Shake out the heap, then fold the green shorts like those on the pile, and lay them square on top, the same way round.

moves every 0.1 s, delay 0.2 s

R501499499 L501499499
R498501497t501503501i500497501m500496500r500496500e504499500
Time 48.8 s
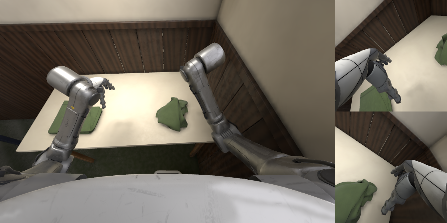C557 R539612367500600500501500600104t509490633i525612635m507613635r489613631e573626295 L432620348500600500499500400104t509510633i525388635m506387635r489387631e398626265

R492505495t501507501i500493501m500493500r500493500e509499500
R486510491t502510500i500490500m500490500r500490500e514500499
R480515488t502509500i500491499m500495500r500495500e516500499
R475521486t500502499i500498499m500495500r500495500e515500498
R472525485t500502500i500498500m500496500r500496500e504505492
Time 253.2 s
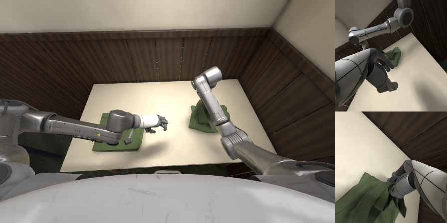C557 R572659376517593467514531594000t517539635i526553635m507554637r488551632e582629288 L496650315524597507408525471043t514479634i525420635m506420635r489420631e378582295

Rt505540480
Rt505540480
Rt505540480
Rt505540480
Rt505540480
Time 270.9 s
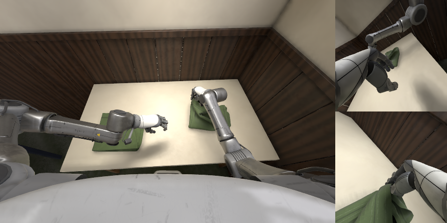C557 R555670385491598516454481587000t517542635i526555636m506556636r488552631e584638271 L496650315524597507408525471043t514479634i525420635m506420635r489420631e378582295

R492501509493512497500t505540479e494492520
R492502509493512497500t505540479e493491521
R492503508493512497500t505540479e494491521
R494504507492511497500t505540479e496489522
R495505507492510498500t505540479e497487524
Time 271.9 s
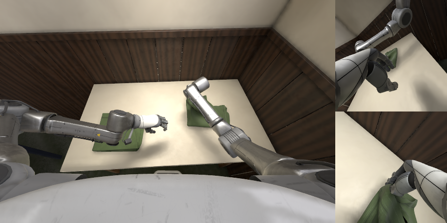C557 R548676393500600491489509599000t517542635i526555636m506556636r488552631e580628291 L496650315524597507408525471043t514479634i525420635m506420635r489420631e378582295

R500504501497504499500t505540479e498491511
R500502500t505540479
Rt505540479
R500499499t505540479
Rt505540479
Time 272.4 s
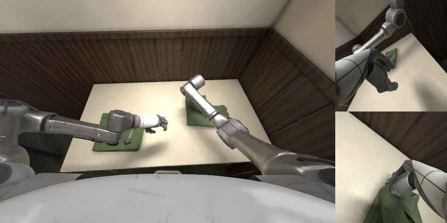C557 R547681394500598479501521598000t517542635i526555636m506556636r488552631e578623297 L496650315524597507408525471043t514479634i525420635m506420635r489420631e378582295

Rt505540479
Rt504535483i494480491m500491495r500502500
Rt502517492i498497498m501500497r500508501
Rt499498498i499507499m501509499r500511500
Rt499491500i499511499m500511500r500514500
Rt498489501i499512499m500510501r500509500
Rt498491501i500508500m500505501r500505500
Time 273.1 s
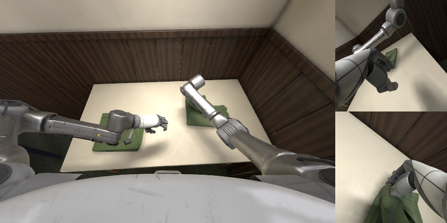C557 R547681395500598480501520598003t517541633i525560636m507562634r488561631e578623297 L496650315524597507408525471043t514479634i525420635m506420635r489420631e378582295

Rt499495500i500502500m500501500
Rt500500499i500499500m500499500
Rt500502500
Rt500503500r500499500
Rt501508498i500497499m500498499r500496500
Rt501514496i499493498m500496498r500495500
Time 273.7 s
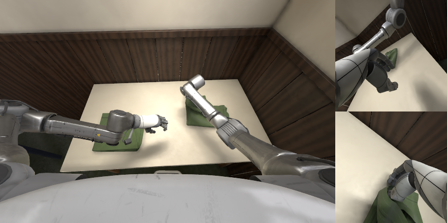C557 R547681395500598480501520598021t515532634i525568635m506568635r488568631e578623297 L496650315524597507408525471043t514479634i525420635m506420635r489420631e378582295

Rt501511497i499495499m500497499
Rt500504499
R501495502t499499501i500501501r500499500
R501489505t499497501r500498500
R502481508t499496502i501502501m500500501
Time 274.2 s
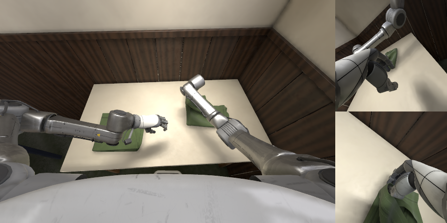C557 R547681395500598480501520598004t518544631i524563634m506565634r488563631e578623297 L496650315524597507408525471043t514479634i525420635m506420635r489420631e378582295

R503475508r500498500
R510470504502499500500t499494502i501502501m500501501r500502500
R518466498505498500500t499494501i500503500m500503500r500507500
R527467492507497501500
R532471489508496501500
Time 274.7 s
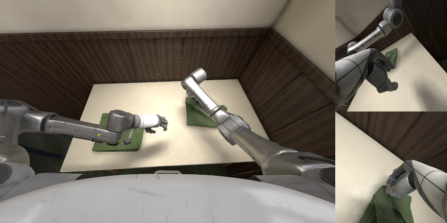C557 R549670398500598481500519598011t517538634i525565635m506565635r488562631e580620300 L496650315524597507408526471043t514479634i525420635m506420635r489420631e378582294

R535475488507496501500
R535480486505495500500
R535483484505494500500e535500481
R536485482505494501500
R537487479504494501500
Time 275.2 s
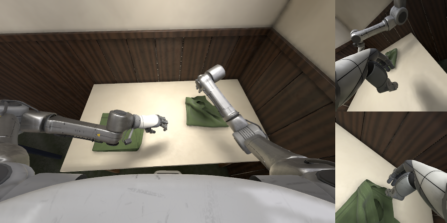C557 R565655394501600494493506600018t516534634i525568635m506568635r488568631e597623291 L496650315524597507408526471043t514479634i525420635m506420635r489420631e378582295

R538489477504494501500
R537490477505494501500
R536492478505494501500
R536493478504494502500
R536494477504493502500
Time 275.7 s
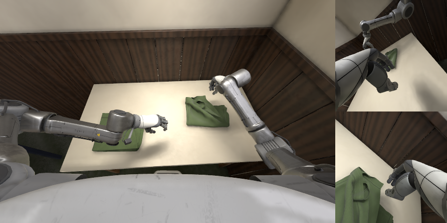C557 R585648383500600504481496598018t516534634i525568635m506568635r488568631e616623276 L496650315524597507408525471043t514479634i525420635m506420635r489420631e378582295

R533495478503493501500
R529496480503494501500
R522498484502496501500
R516499488502497501500
R509498493
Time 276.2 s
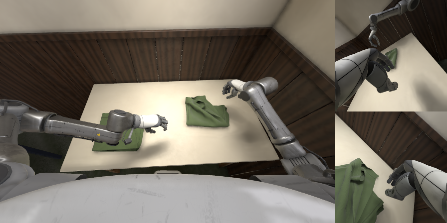C557 R603646372496599512469488594018t516534634i525568635m506568635r488568631e631618259 L496650315524597507408525471043t514479634i525420635m506420635r489420631e377582295

hold
R500499499
hold
hold
hold
hold
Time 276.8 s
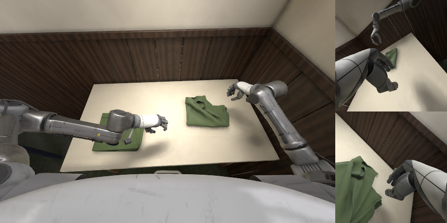C557 R607645369495599513467486593018t516534634i525568635m506568635r488568631e634616255 L496650315524597507408525471043t514479634i525420635m506420635r489420631e377582295

R498499499
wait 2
R497499500499502500500t500499500
R494500501498505500500t499496500i500504500m500504500r500504500
R490501504498508500500t499493499i500507500m500507500r500507500
R487502505497511499500t499491499i500510500m500509500r500510500
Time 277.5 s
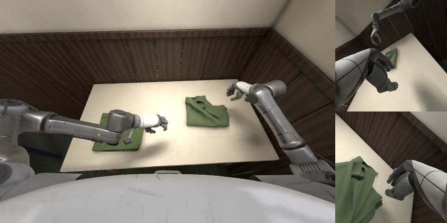C557 R606646369495599512469487594018t516533634i525568635m506568635r488568631e633616255 L496650315524597507408525471043t514479634i525420635m506420635r489420631e377582295

R484504506495513499500t499493500r500507500
R482505507495514500500
R482507507495515499500i500501500
R482508506495515499500
R482509506495515499500
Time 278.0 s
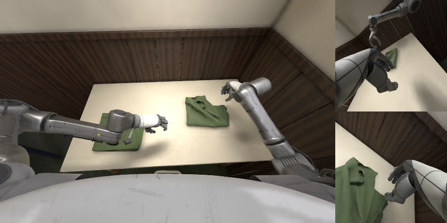C557 R599648373497600505492495600039t514523634i525578635m506578635r488579631e624623262 L496650315524597507408525471043t514479634i525420635m506420635r489420631e378582295

R482509506495515499500
R482510506494515499500
R482511505495515500500
R481511505495515500500
R481512505495515501500
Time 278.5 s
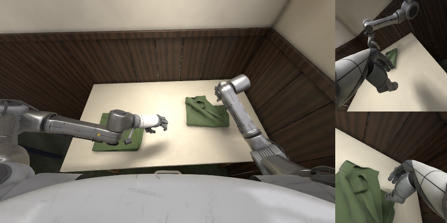C557 R590653376498600496517504598039t514523634i525578635m506578635r488579631e610628272 L496650315524597507408525471043t514479634i525420635m506420635r489420631e378582295

R480514505495515502500
R480516504495515502500
R482517504496515502500
R485519503496515502500
R488521502496512501500
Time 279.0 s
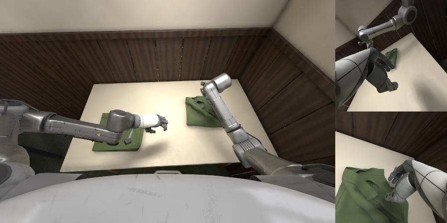C557 R580661379493599487545515588039t514523634i525578635m506578635r488579631e594631280 L496650315524597507408525471043t514479634i525420635m506420635r489420631e378582295

R492523499497509501500
R496524497499505500500
R497523495
R499518495
R499513496
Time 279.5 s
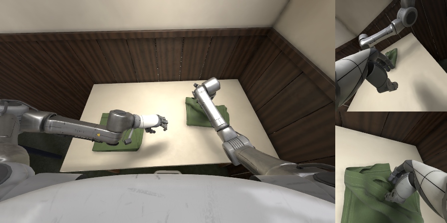C557 R573675379487598483561521576039t514523634i525578635m506578635r488579631e584632282 L496650315524597507408525471043t514479634i525420635m506420635r489420631e378582295

R500507497
hold
hold
hold
hold
hold
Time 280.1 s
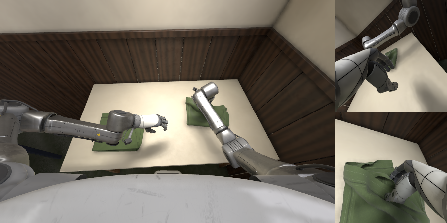C557 R573680378487598483561521577039t514523634i525578635m506578635r488579631e584633280 L496650315524597507408525471043t514479634i525420635m506420635r489420631e378582295

R501499500
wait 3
Rt501504500i500498500m500497500r500496500
Rt501506500i500496500m500495500r500495500
Rr500495500
Rt501505500i500496500m500495500r500495500
Rt501504500i500496500m500495500r500495500
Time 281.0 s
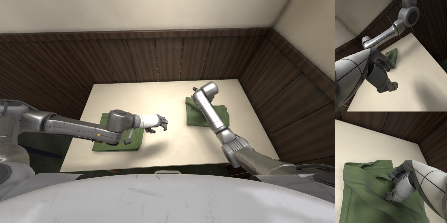C557 R573680378487598484561521577033t515526634i525576635m506575635r488576631e584633280 L496650315524597507408525471043t514479634i525420635m506420635r489420631e378582295

Rt501504500i500496500m500495500r500495500
Rt501504500i500496500m500495500r500495500
Rt501504500i500496500m500495500r500495500
Rt501504500i500496500m500495500r500494500
Rt501504500i500496500m500495500r500494500
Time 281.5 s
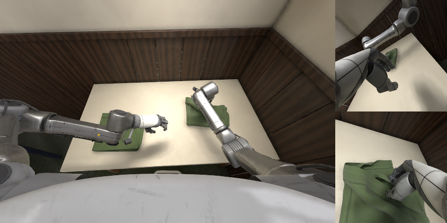C557 R573680378487598483561521577021t516532634i525571635m506568635r488569632e584633280 L496650315524597507408525471043t514479634i525420635m506420635r489420631e378582295

Rt501504500i500496500m500495500r500494500
Rt501504500i500496500m500495500r500494500
Rt501504500i500496500m500495500r500494500
Rt501504500i500495500m500495500r500494500
Rt501504500i500495500m500495500r500495500
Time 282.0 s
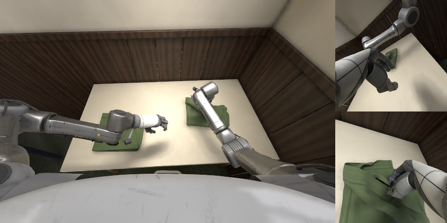C557 R573680378487598483561521577006t517539634i525564635m506559635r488559632e584633280 L496650315524597507408525471043t514479634i525420635m506420635r489420631e378582295

Rt501504500i500495500m500494500
Rt501505500i500495500
Rt501507500i500494500
Rt501503499i500494499
Rt502512496i499494498m499494497
